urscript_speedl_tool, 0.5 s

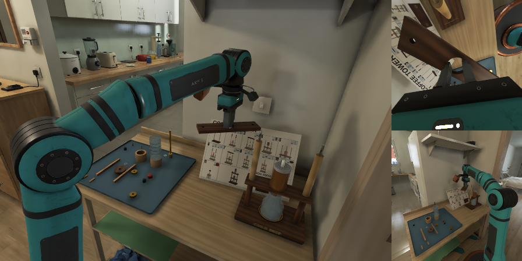R 134 321 701, 1 100 0, -56 1 -83, 25. Base. Camera 676, 2 44 90, 100 -4 0

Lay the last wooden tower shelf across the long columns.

speedl(in_tool([0.208, -0.045, -0.090, -0.01, -0.01, 0.61]), a=5)
rq_move(181)
set_base([0.000, 0.000, 0.000])
